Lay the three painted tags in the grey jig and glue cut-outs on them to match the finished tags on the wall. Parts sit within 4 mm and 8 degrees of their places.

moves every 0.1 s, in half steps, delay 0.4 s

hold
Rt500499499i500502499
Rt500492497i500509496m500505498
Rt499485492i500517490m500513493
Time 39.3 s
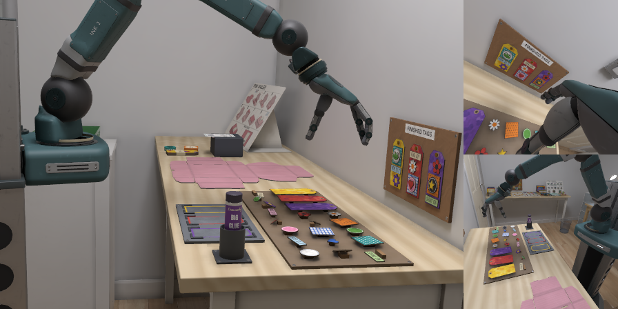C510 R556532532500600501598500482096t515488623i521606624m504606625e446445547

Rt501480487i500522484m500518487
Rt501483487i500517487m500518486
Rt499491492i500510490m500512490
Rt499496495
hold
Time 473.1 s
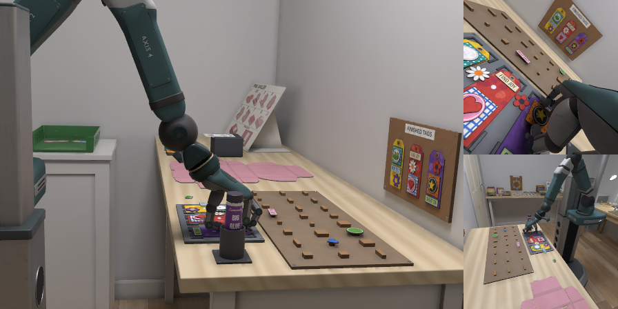C510 R501579508501600500599499515025t517520606i516576607m506544567e431448493

R587498501500502500500
R566500499
R540500500
hold
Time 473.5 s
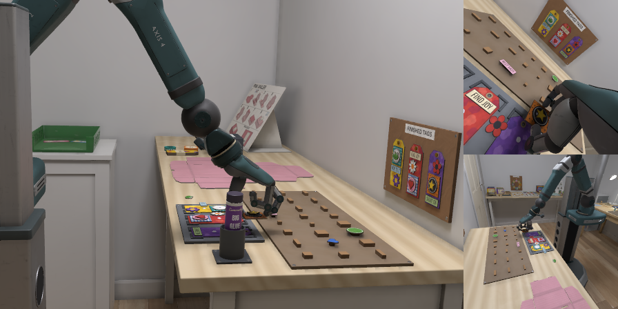C510 R514573508500600500599500514025t516520606i516576608m506544566e433449492

hold
R500500500
hold
R500510500
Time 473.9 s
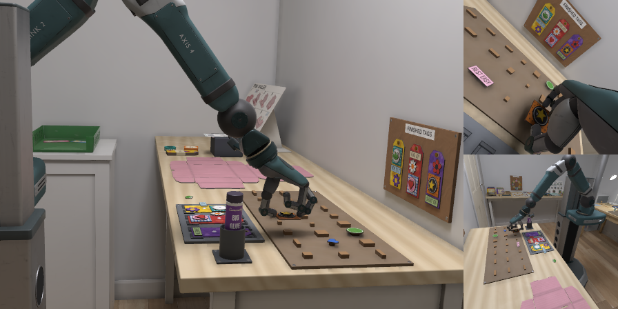C510 R529572508500600500599500513025t516520606i516576608m506544566e440455493

R502526501
R503532499
R503526499
R500518500
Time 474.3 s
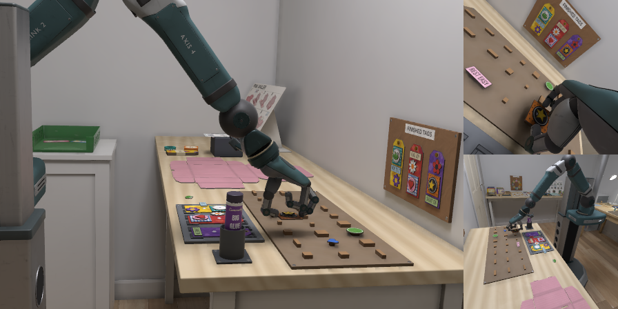C510 R529572508500600500599500513025t516520606i516576608m506544566e441456493

R500510500
R500506500t500501500i500499500
Rt500501500i500499500
Rt499498501i500502500
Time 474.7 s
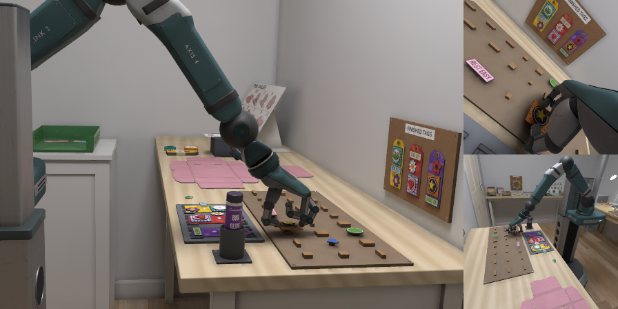C510 R529578508500600500599500513025t516520606i516576608m506544566e444459493

Rt499495502i499505503
Rt499495503m500500501
Rt499495503m500500504
Rm500500506
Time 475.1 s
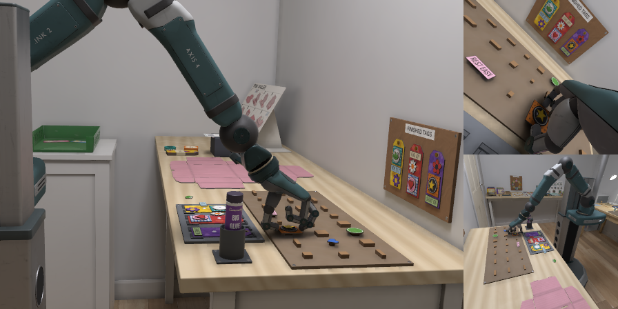C510 R529580508500600500599500513025t516520606i516576608m506544566e445460493

Rt500498501m500500505
Rm500500504
hold
hold
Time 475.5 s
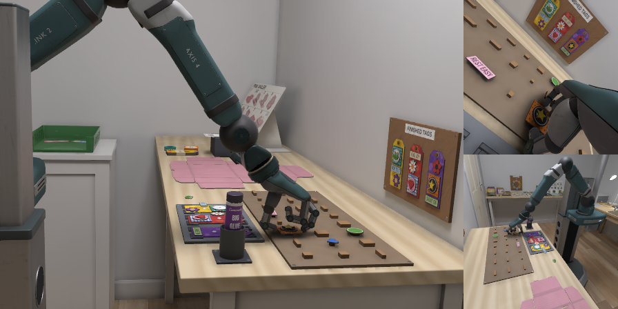C510 R529580508500600500599500513032t515515609i515581611m506543568e445460493

R500492500
R497484501t501504496i501495497
R490472503t500502500i500497500m500500499
R479464509500498500500t501503497i501496497m500500501
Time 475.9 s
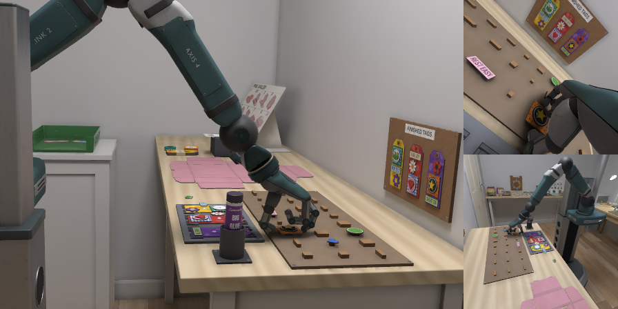C510 R529580508500600500599500513034t515513610i515581611m506543574e444460493

R454472521500494500500t500501500i500499500m500500499
R429488531500492500500t500502498i500499498m500500501
R413498538500490500500t500502499i500499499m500500499
R407500542500488500500t500501499i500500499m500500501
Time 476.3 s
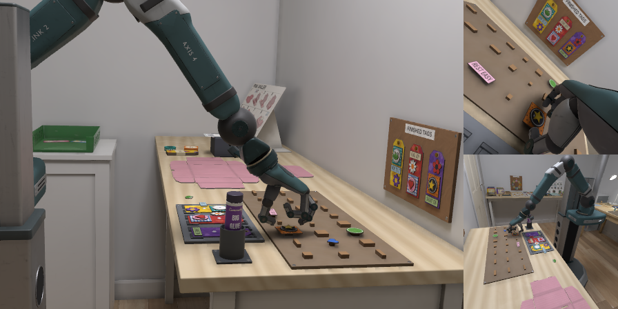C510 R528575509500600500599500514030t516516609i516578610m506543574e442457493

R405502543499486502500
R405502543499486502500
R409502543499486502500
R417502539499486502500
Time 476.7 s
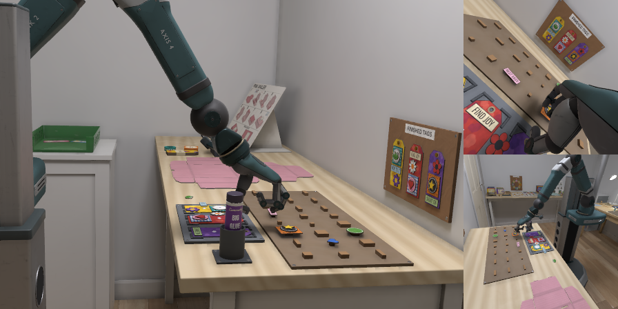C510 R512573516501600500598499520027t516518607i516576607m506543574e434450495

R434502533500488500500
R454502525500492500500
R475502514499496502500
hold
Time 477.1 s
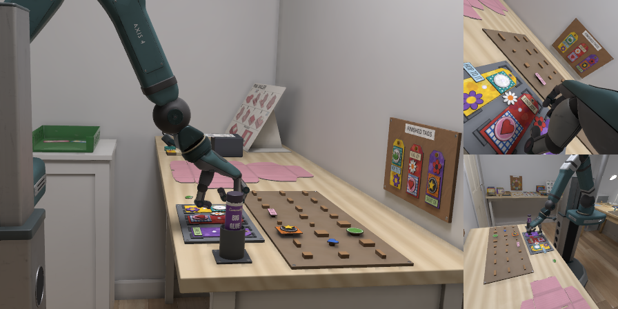C510 R492573524501600500595499531027t516518607i516576607m506543575e424445498

R499500504500500500500
R499500502
hold
R500502500
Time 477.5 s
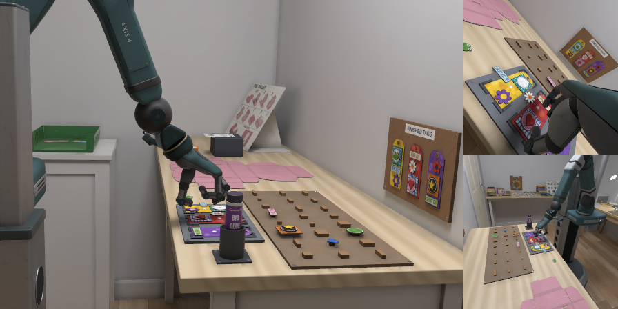C510 R484573528500600500593500536027t516518607i516576607m506543575e420442499

R499518502
R499534502
R499534502499500502500
R499522502
R500514500
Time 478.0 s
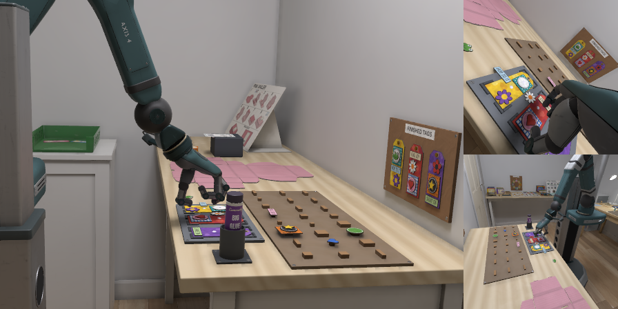C510 R484573528501600500593499536027t516518607i516576607m506543575e420443499

R500510500
hold
hold
Rt501505500i501495500
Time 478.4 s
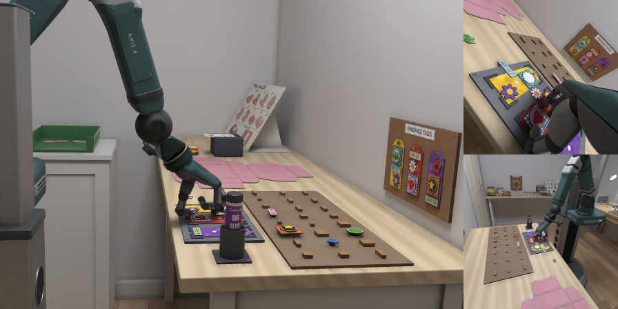C510 R483580528500600500593500536027t516518607i516576607m506543575e425446502

hold
Ri501495500
Ri499500500
Ri499502500
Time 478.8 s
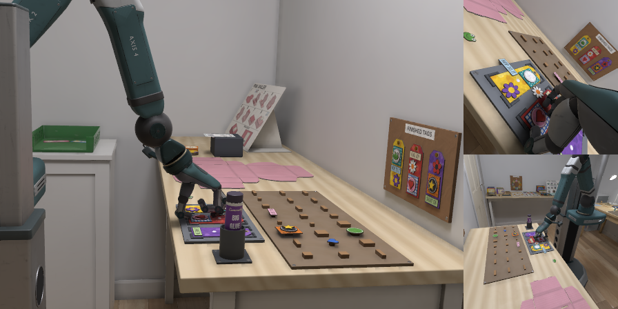C510 R483581528500600500593500536027t516518606i516576607m506543575e426447502

Rt500498500i499500500
Rt500499500i501496500m500500499
Ri501495499m500500497
Rt500501500i501496499
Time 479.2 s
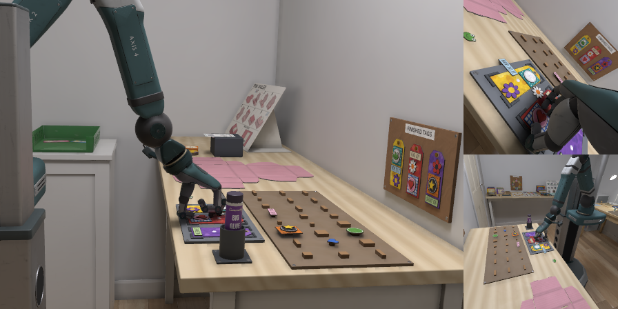C510 R483581528500600500593500536020t517523606i517572607m506543575e426447502

Rt500502499i500496499m500500497
Rm500500497
Rt500502500m500500497
Rm500500497
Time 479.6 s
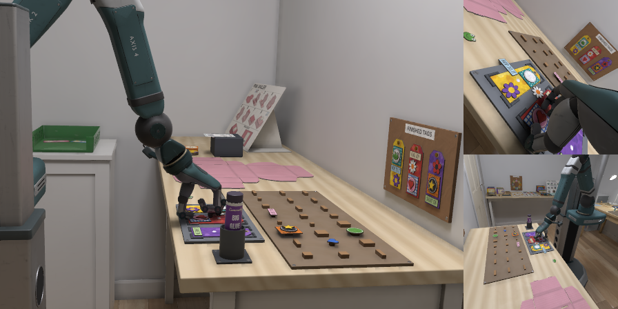C510 R483581528500600500593500536020t517522606i517570607m506543573e427447502

Rm500500497
Rm500501498
hold
hold
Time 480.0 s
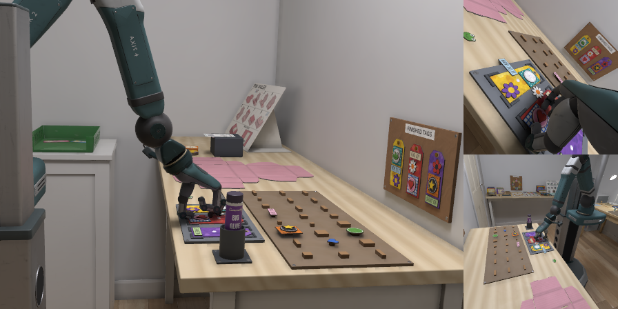C510 R484581528500600500593500536018t517523606i517569607m506544569e427447502

R500498500
R500494500
R500490500
R500488500
hold
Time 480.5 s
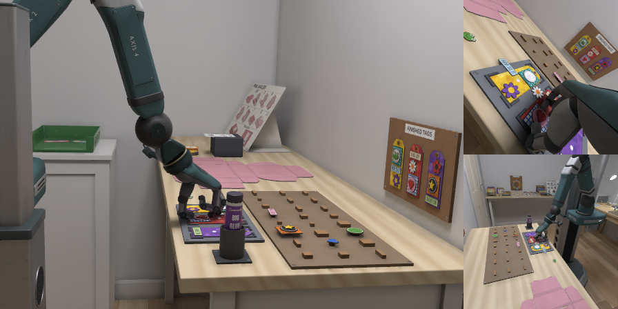C510 R484581528500600500593500536019t517523607i517570608m506544567e426447502

R500498500
hold
hold
R500492500
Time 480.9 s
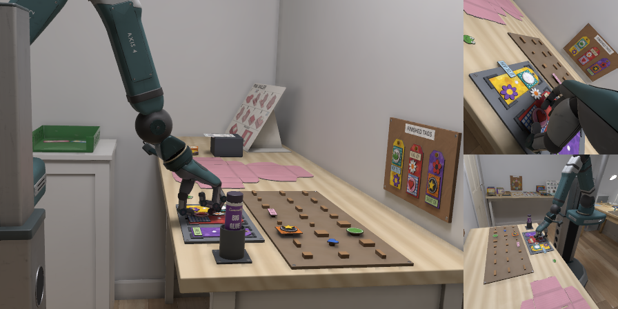C510 R483579528500600500593500536019t517523607i517569608m506544567e425446502

R502482501
R508470501
R522466504
R548476509500502500500
R574490513500504500500
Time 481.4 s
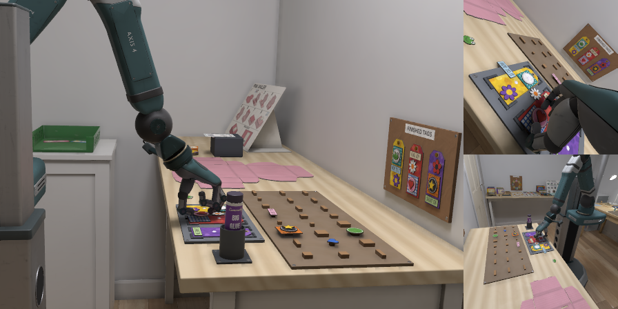C510 R484578528500600500593500536019t517523607i517569608m506544567e424445501

R591498515500504500500
R599500516500504500500
R598502518501504498500
R600502518501504498500
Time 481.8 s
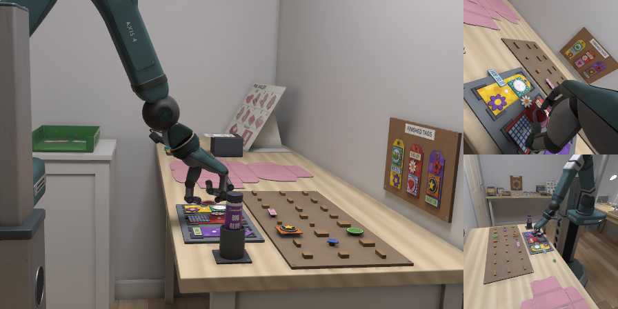C510 R489572529500600500593500536019t517523607i517569608m506544567e422443500

R601500517
R599500516501504498500
R593500514
R587500514501502498500
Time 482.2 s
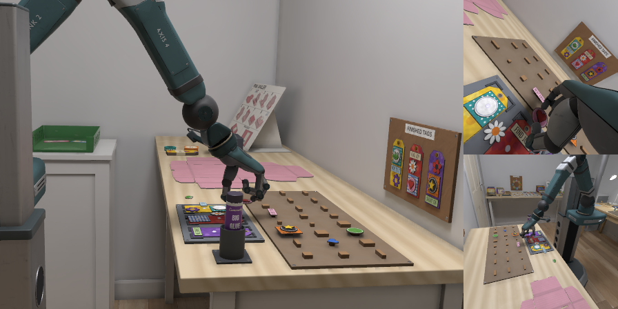C510 R510572533499600500594501533019t517523607i517569608m506544567e432450502

R568500513
R546500509
R523500502
hold
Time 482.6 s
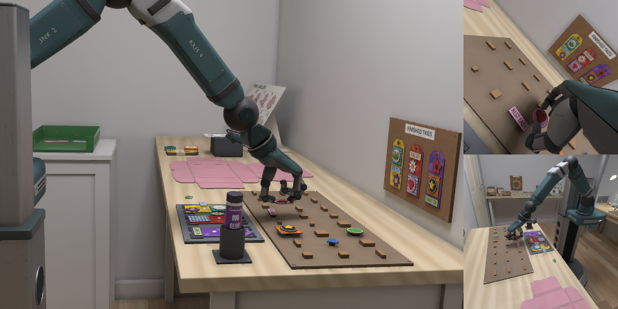C510 R531572537499600500595501530019t517523607i517569608m506544567e442460504

hold
hold
R502516501
R501532503
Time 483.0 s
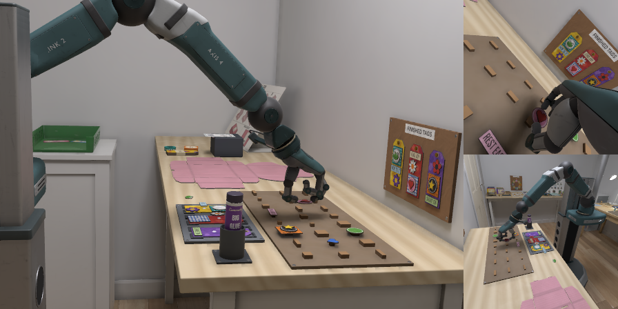C510 R542573539500600500595500530019t517523607i517569608m506544567e448467506

R499532502
R500522500
R500514500
R500508500i500497499
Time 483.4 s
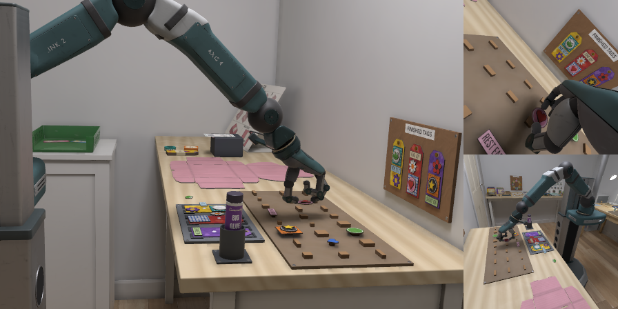C510 R542574539500600500595500530019t517523607i517569608m506544567e448468506

R500504500t500501500i500499500
Rt500499500i500501500
Rt500496500i500503500
Rt499494500i499506500
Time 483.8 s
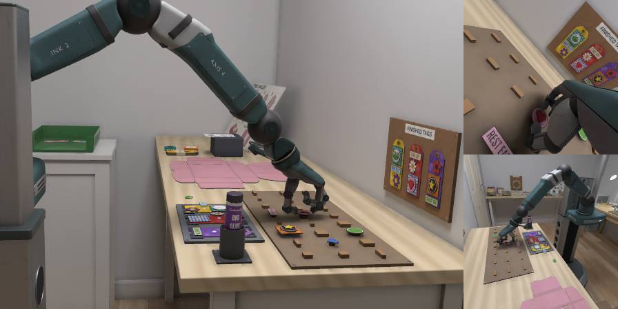C510 R542579539500600500595500530019t517523607i517569608m506544567e450471506

Rt499496500m500499503
Rm500499505
Rm500500506
Rm500500504
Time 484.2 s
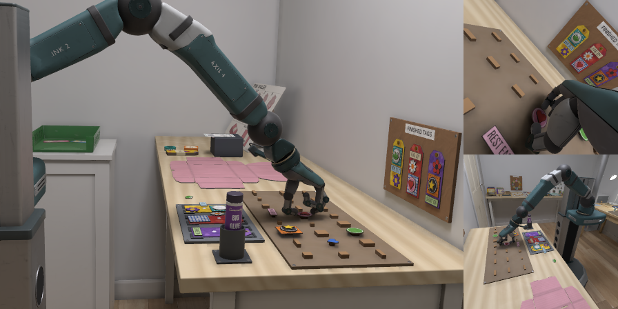C510 R542580539500600500595500530020t517522607i517570608m506544567e451471506

Rm500500503
hold
hold
R500492500
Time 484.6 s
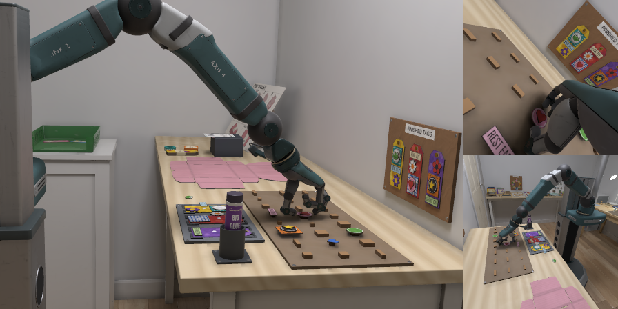C510 R542580539500600500595500530026t516518607i516575608m506543571e451471506

R498482499t500501500
R489470494i500499500
R476464489500502500500
R451474477501502498500
R426492464501502496500
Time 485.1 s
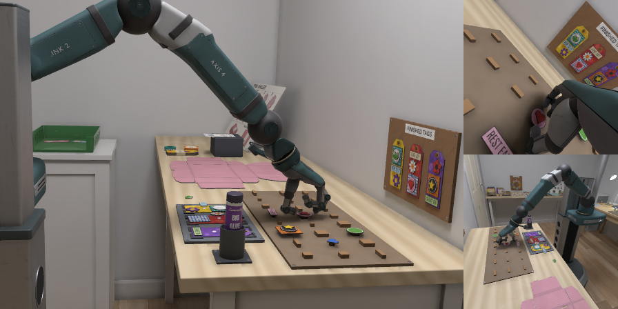C510 R542579539500600500595500530026t516518607i516575608m506543574e450471506

R410502455501504496500
R402506453501504498500
R400506454501502498500
R400508454501504498500
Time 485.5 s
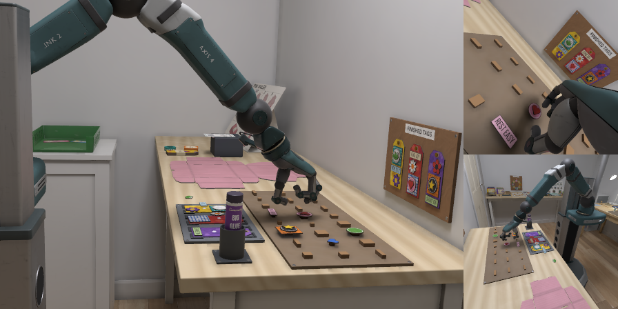C510 R534573535502600501596498529025t516519607i516575608m506543574e445463504

R402508453501504498500
R402508453501504498500
R406506454501504498500
R413506459501504498500
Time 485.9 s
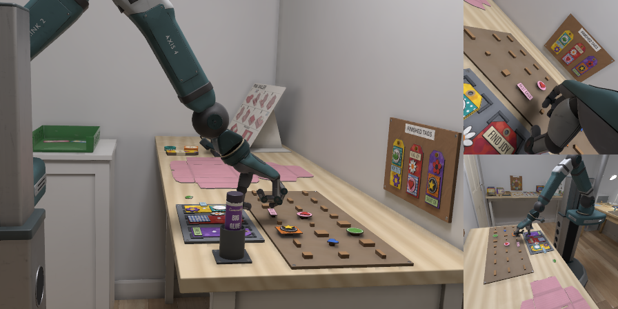C510 R513574525505600502596495526025t516519607i516574608m506543574e435452500

R432506466501504498500
R453504476
R477502487500502500500
hold
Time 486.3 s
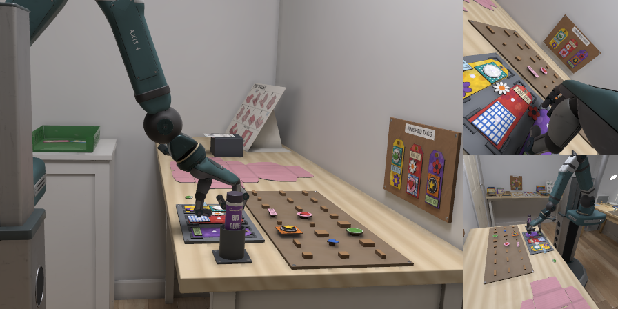C510 R492575515507600502597492523025t516519607i516574608m506543574e426445496

hold
hold
B501500500
B510500500
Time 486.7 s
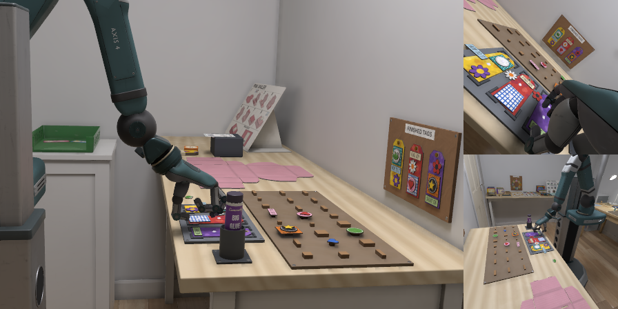C510 R484576511509600502597491521025t516519607i516574608m506543574e423443494

B524500500
B536500500
B538500500
R500500500 B529500500
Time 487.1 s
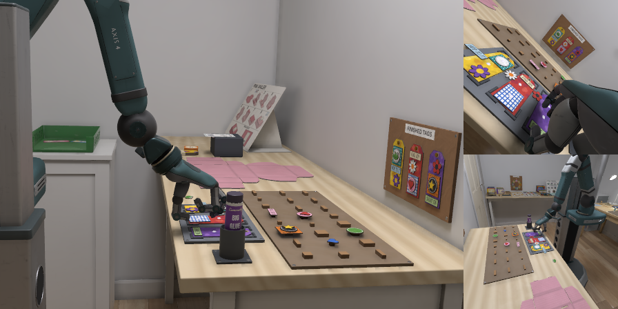C510 R484576511508600502597491521025t516519607i516574608m506543574e423443494

B514500500
hold
hold
hold
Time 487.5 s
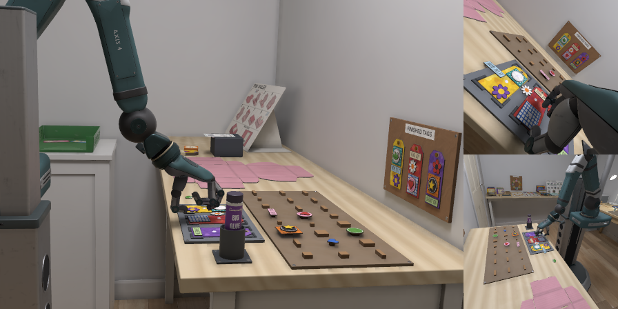C510 R481576526508600502597491521025t516519607i516574608m506543574e421443507

hold
hold
hold
R500508500
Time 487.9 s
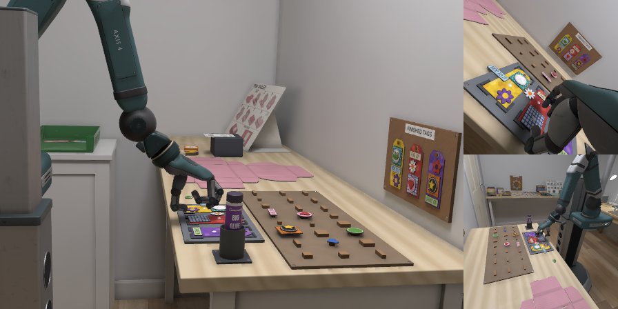C510 R481576527508600502597491521025t516519607i516574608m506543574e420443510

R500514500
R500510500
hold
hold
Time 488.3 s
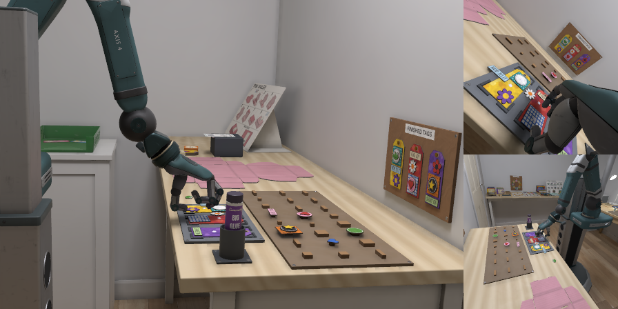C510 R481576528509600502597491521025t516519607i516574608m506543574e420443510

hold
R500508500
R500514500
R500512500
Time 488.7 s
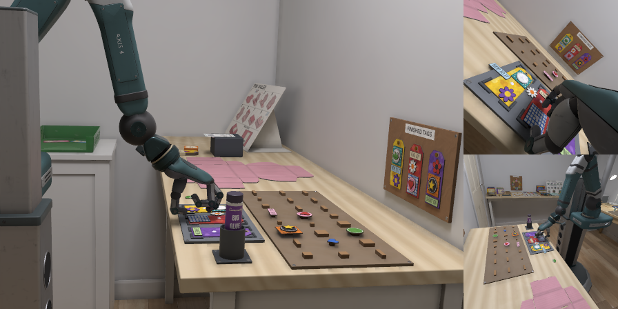C510 R481578528508600502597491521025t516519607i516574608m506543574e422444511

R502508501
R506504500
R513502500
R515500499
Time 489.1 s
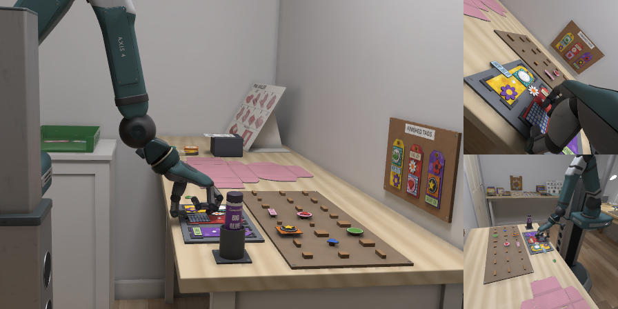C510 R481580528508600502597491521025t516519607i516574608m506543574e424445511

R515500499
R515498501
R515498501500500500500
R508496501
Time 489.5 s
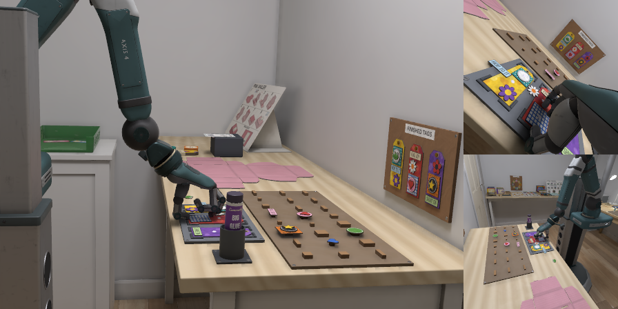C510 R483581528508600502597491521025t516519607i516574608m506543574e425446512

R500492500
R498484499
R498478499
R500478500
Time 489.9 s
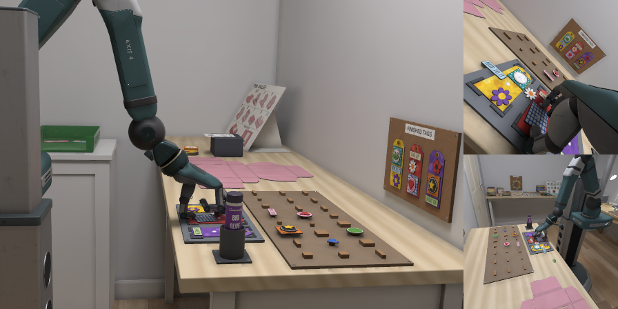C510 R486580528508600502597491521025t516519607i516574608m506543574e426447511

R500480500
R500488500
hold
hold
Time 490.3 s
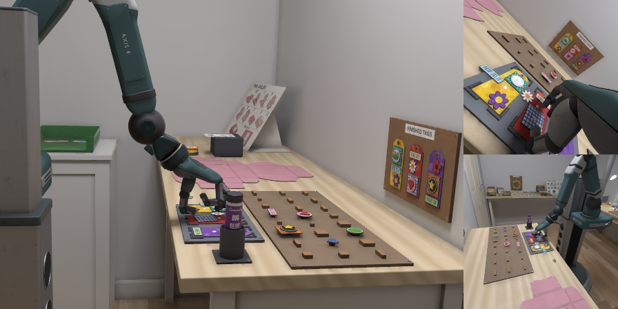C510 R486577528509600502597491521025t516519607i516574608m506543574e423445511

R500498511499498504500t499495502i499506503
R500494522498494510500t499494504i499507504
R502494529498494512500
R501494526498494510500
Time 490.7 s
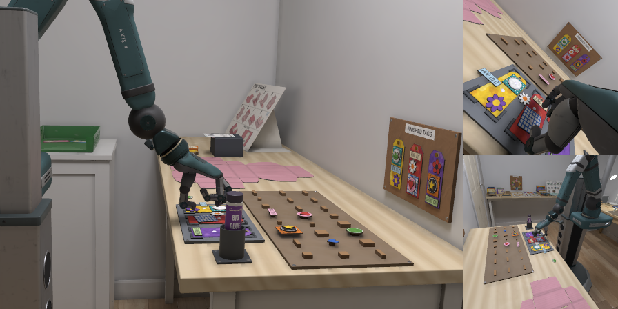C510 R486575528508600502597491521025t516519607i516574608m506543574e421443510

R501496515498496506500
hold
hold
hold
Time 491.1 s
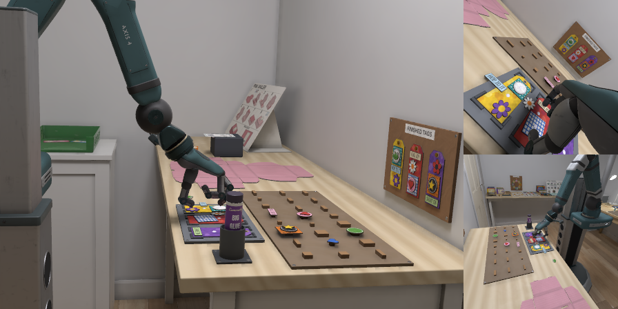C510 R486574532502600501597498524034t515513610i515581612m506543574e419443511

B497500500
B489500500
B483500500
B487500500
hold
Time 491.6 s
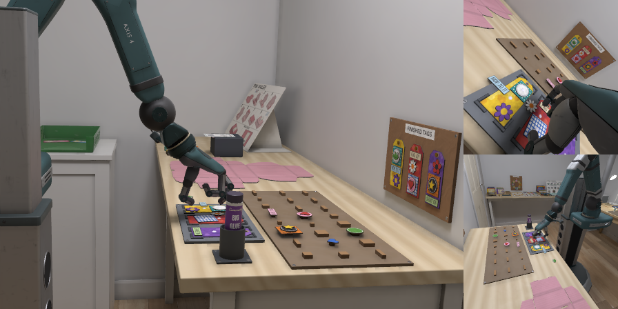C510 R486573533500600500597500526034t515513611i515581612m506543574e419443512

hold
hold
hold
hold
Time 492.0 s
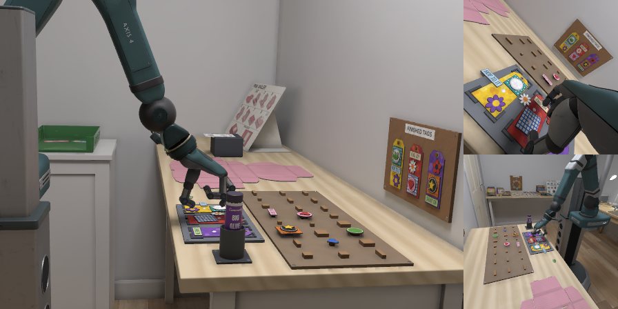C510 R487573528500600500597500525034t515513611i515581612m506543574e420443507

hold
hold
R500504500
R500520500
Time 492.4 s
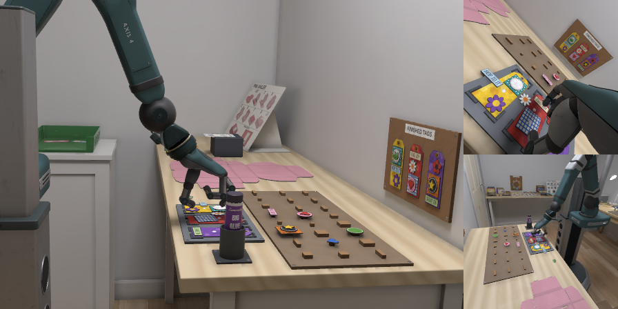C510 R487573528500600500597500525034t515513611i515581612m506543574e420443507

R500536500
R500534500
R500524500
R498514499
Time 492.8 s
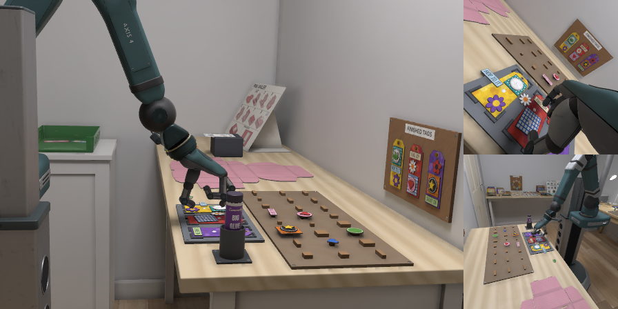C510 R487574528500600500597500525034t515513611i515581612m506543574e420443507

R498510499
Rt501505496i501495496
hold
Ri501495497
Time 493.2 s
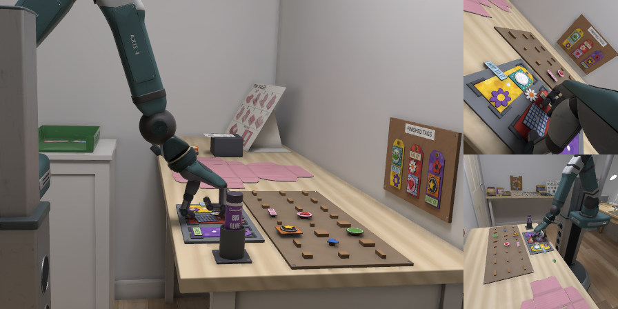C510 R487580528500600500597500525035t515513610i515581611m506543574e426446508

R500504500t501505499i500496499
Rt500502500i500498500
Rt500503500i500497500m500500497
hold
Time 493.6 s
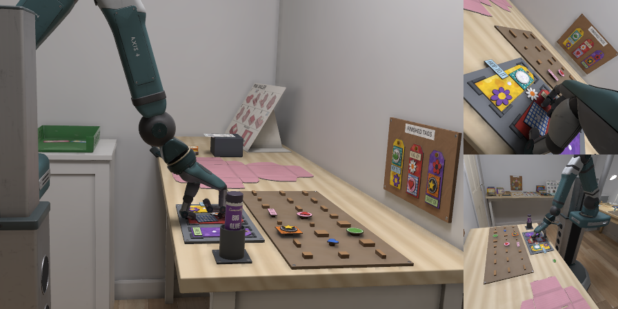C510 R487581528500600500597500525029t516516607i516578608m506543574e427447509

Rm500500497
Rm500500497
Rt500503499m500500497
hold
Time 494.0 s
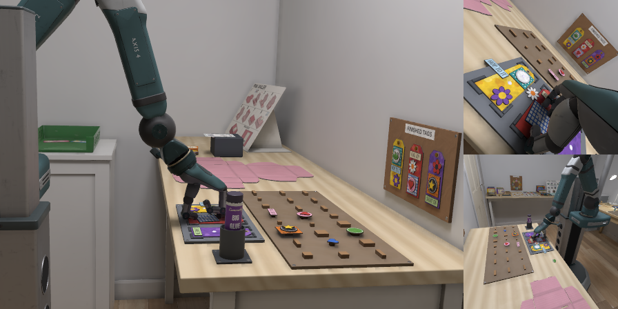C510 R487581528500600500597500525025t516519606i516575607m506543574e427447509

R498498499m500500497
R498490499
R500476504
R500460511500498500500
